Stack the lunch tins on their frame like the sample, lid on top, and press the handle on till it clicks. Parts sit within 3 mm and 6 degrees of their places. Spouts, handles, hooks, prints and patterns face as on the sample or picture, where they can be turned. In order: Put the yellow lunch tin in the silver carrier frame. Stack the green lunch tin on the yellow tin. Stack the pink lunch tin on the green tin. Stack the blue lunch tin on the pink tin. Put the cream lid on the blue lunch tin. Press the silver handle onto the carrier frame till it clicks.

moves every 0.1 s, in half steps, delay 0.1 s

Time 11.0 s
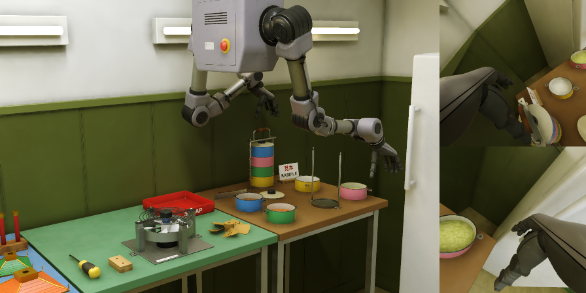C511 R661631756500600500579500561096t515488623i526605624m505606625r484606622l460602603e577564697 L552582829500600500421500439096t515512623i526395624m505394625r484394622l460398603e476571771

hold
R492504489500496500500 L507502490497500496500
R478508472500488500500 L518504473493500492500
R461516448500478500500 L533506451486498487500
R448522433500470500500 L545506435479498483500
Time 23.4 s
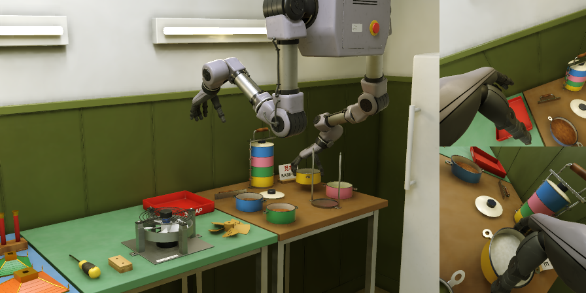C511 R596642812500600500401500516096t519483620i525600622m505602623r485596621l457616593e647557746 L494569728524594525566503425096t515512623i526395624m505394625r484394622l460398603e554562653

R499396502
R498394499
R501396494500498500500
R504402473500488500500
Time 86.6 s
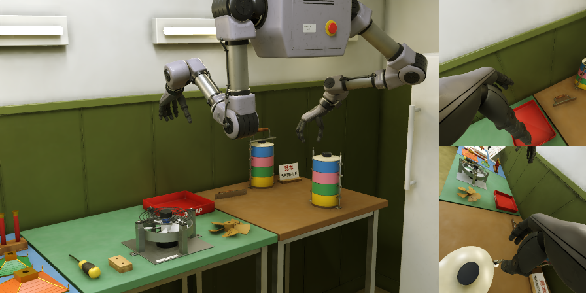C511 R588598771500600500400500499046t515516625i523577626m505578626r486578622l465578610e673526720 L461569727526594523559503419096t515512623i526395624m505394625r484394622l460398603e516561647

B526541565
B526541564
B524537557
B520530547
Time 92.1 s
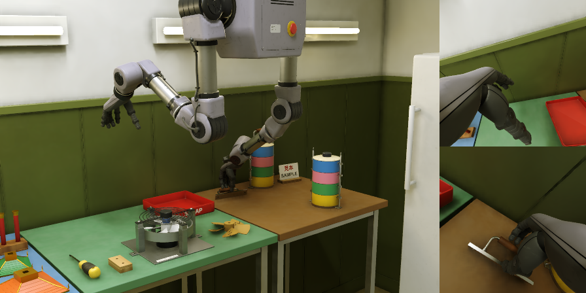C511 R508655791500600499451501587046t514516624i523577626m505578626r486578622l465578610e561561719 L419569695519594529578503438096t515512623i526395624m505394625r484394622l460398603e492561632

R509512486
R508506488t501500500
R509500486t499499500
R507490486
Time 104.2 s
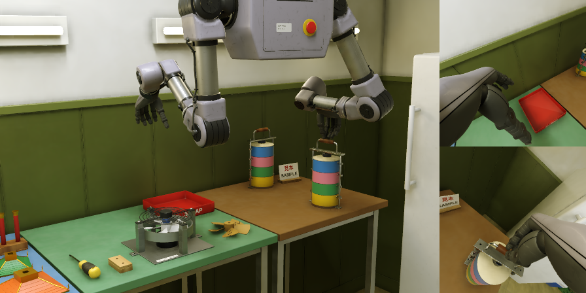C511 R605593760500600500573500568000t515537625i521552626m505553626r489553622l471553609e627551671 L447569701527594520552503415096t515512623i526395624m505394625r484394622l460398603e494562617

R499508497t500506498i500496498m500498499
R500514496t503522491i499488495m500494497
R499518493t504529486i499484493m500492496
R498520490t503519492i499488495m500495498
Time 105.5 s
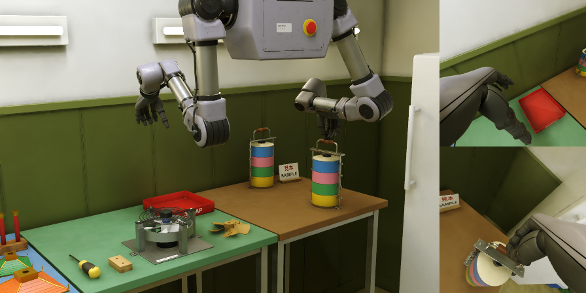C511 R605594760500600500573499568000t514540624i521552626m505552623r489552622l471553610e626552670 L447569701528594520552503415096t515512623i526395624m505394625r484394622l460398603e494562617

Ri501512500m500512502r499509499
R499498502i501505499m500505500l499505499
R500506500t500498500i500501500m500501500l499504500
R500512500
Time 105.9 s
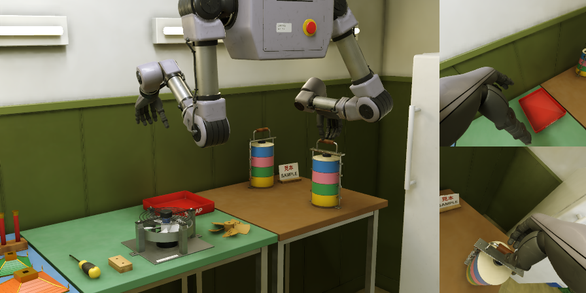C511 R605594760500600500573500568019t515531624i522564625m505565625r488563621l469563609e626552670 L447569701527594520552503415096t515512623i526395624m505394625r484394622l460398603e494562617

R500516500
R500518500
hold
hold
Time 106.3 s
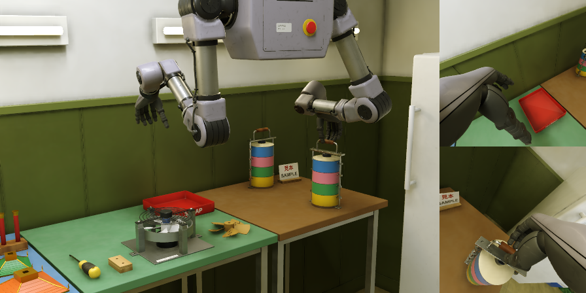C511 R605597760500600500573500568019t515530624i522564626m505564625r488564621l468565610e625552670 L447569701527594520552503415096t515512623i526395624m505394625r484394622l460398603e494562617

R500500500
hold
Rt500503500i500497500m500498500r500499500l501497500
R500502500t500506500i499494500m500495500r500496500l501494500
Rm500495500l501494500
R500502500t500501500i500498500m500494500r500496500l501494500
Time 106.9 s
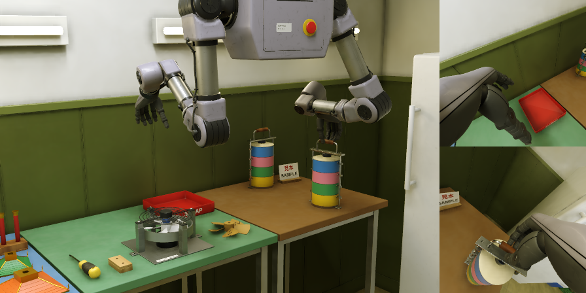C511 R605597760500600500573500568014t515532625i522562626m505562626r488562621l469562610e625552669 L447569701528594520552503415096t515512623i526395624m505394625r484394622l460398603e494562617

Rt501507498i500495498m500498499r501494500
Rt502518493i499490496m500496497
R498500499t503528488i499486494m500494496r500497499
R498498499t503529487i499485494r500495498
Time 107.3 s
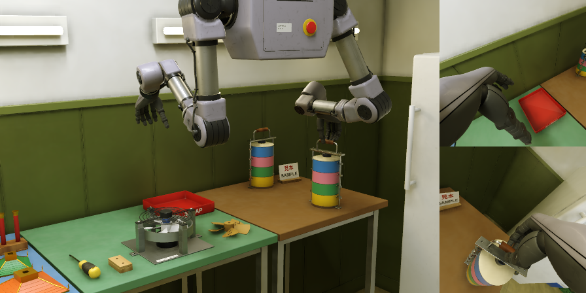C511 R605597760500600500573500568011t515534624i522559625m505560625r488559622l470556610e625552669 L447569701527594520552503415096t515512623i526395624m505394625r484394622l460398603e494562617

R499496502t503528488m500493497l500499500
hold
Rt504527489
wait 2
R500498500t502514495i499492497m500496498r500497499
Rt499500500i500499500m500499500r500499500
R500486500t500499500i500501500m500501500r500501500l500501500
R498470499r500501500
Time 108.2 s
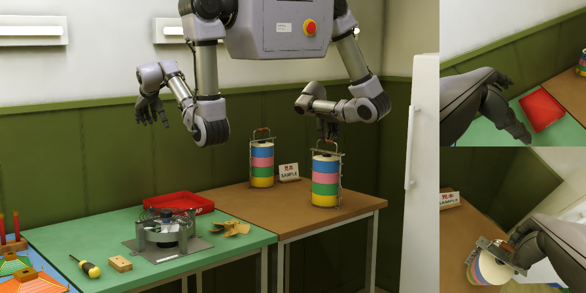C511 R605597760500600500573500568013t514533624i522561626m505561626r488560622l470555610e625552669 L447569701527594520552503415096t515512623i526395624m505394625r484394622l460398603e494562617

R495452491t500500499i500501500m500501500r500502500l500502500
R492440480t500496500i500504500m500504500r500505500l499506500
R481444462t500493500i501507500m500507500r499508500l498508500
R473458445t500490501i501509500m500510500r499509499l497513500
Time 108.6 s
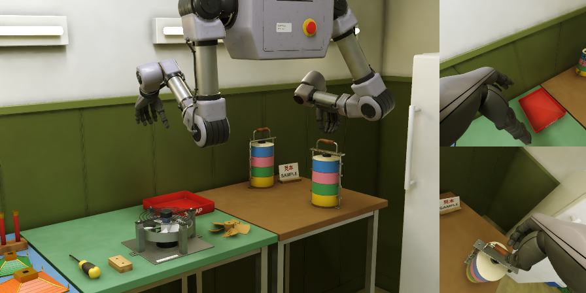C511 R603585757500600501573499568017t515531624i522563625m505563625r488563622l469560610e628551670 L447569701528594520552503415096t515512623i526395624m505394625r484394622l460398603e494561617

R473474445t500489500i501510500m500511500r499510499
R480482459t500489500i501511500m500511500r499510500l497514500
R490490480t500491500i501509500m500508500r499509500l498511500
Rm500504500
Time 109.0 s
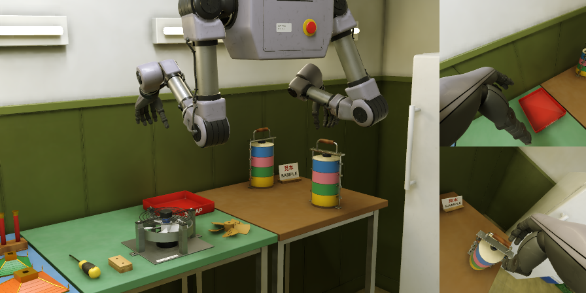C511 R598580747500600500573500568043t515518624i523576625m505577625r487576622l466575610e620554661 L447569701527594520552503415096t515512623i526395624m505394625r484394622l460398603e494562617

R500500500i500502500r500502500
hold
hold
hold
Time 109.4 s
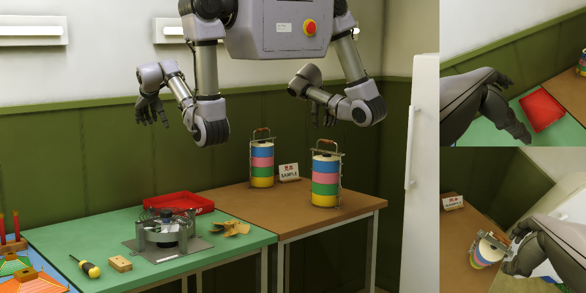C511 R598580746500600500573500568050t514515624i523579625m505579625r486579622l465580610e619554661 L447569701527594520552503415096t515512623i526395624m505394625r484394622l460398603e494562617

hold
hold
hold
hold
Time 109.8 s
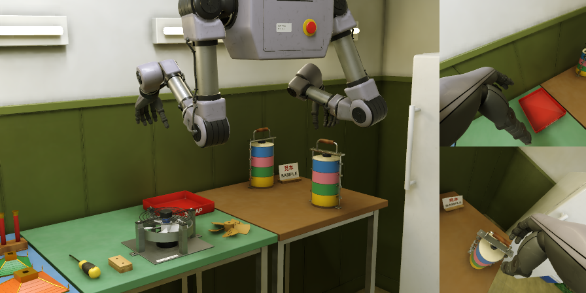C511 R598580746500600500573500568050t514514624i523579625m505579625r486579622l465580610e619554661 L447569701527594520552503415096t515512623i526395624m505394625r484394622l460398603e494562617

hold
hold
hold
hold
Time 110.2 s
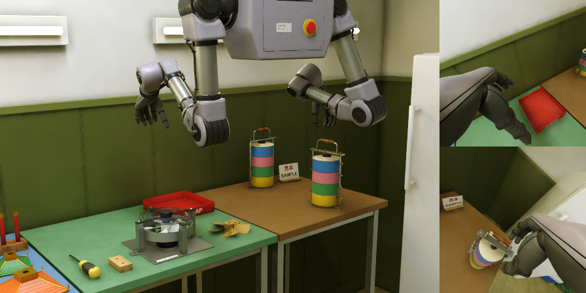C511 R598580746500600500573500568050t514514624i523579625m505579625r486579622l465580610e619554661 L447569701527594520552503415096t515512623i526395624m505394625r484394622l460398603e494562617

done
